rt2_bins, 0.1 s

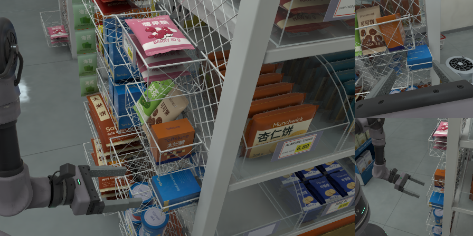R 371 301 318, 94 4 -33, 5 -100 3, 95. Camera 195 -255 1045, 35 68 -65, 92 -39 9

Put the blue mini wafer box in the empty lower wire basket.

0 133 124 126 128 120 126 35
